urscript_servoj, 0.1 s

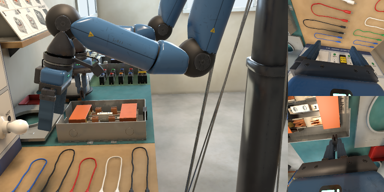R joints -10 20 77 0 -98 96, 549 -136 119, -1 -1 -100, 100 6 -1, 13. L joints 11 10 106 0 -101 -11, 525 305 203, 24 5 -97, -1 100 5, 94. Torso joints 845. Base. Camera 303 926 475, 0 -94 -35, -100 1 -3
servoj([-0.1706, 0.3438, 1.3515, -0.0071, -1.7019, 1.6771]) # right
rq_move(220) # right
servoj([0.1979, 0.1660, 1.8449, -0.0015, -1.7625, -0.1974]) # left
rq_move(0) # left
set_torso([0.845])
set_base([0.000, 0.000, 0.0000])

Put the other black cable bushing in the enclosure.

servoj([-0.2510, 0.4420, 1.2082, 0.0009, -1.6510, 1.7921]) # right
rq_move(228) # right
set_base([0.000, 0.000, -0.0003])
